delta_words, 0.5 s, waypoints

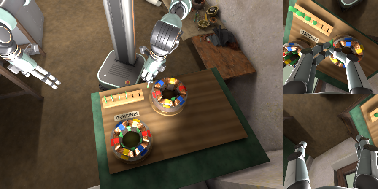R -431 536 347, 0 100 0, 94 0 -34, 126, tips 0 -75 146, 12 74 147, -12 74 147. L 36 548 356, -13 99 1, 75 9 65, 0, tips 0 4 145, 12 -8 146, -12 -3 146. Base. Camera 756, 0 89 45, 100 0 0

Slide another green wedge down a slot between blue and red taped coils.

R right 0m500500500 L right 62 down 28 away 1 cw 11 open 1t500492495i500508497m500506497 B500501500
